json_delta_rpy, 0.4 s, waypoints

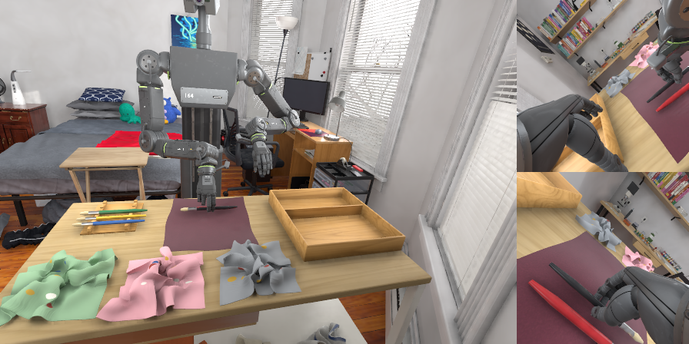R 455 3 26, 0 0 -100, 100 -4 0, 8, tips 13 28 105, 20 48 106, 6 49 106, -9 34 52, -18 34 46. L 360 197 128, 26 0 -97, -97 0 -26, 81, tips 13 10 103, 18 -89 104, 3 -90 105, -11 -90 102, -24 -88 86. Base. Camera 1273 -71 499, -89 26 -37, 25 96 8

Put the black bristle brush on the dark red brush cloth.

{"right": {"position": {"x": -0.5, "y": -0.1, "z": -6.3}, "grip": 0.00, "thumb": {"thumb_x": 0.8, "thumb_y": 6.3, "thumb_z": -1.8}, "index": {"index_x": -0.5, "index_y": -3.1, "index_z": -1.1}, "middle": {"middle_x": -0.7, "middle_y": -2.5, "middle_z": -1.2}, "ring": {"ring_x": -0.2, "ring_y": 0.2, "ring_z": 0.0}, "little": {"little_x": 0.3, "little_y": 0.0, "little_z": -0.1}}, "left": {"position": {"x": 0.1, "y": -0.1, "z": 0.0}, "rotation": {"roll": 0.0, "pitch": 0.1, "yaw": 0.0}}, "base": {"forward": -0.1, "left": 0.0, "turn_left": 0.0}}
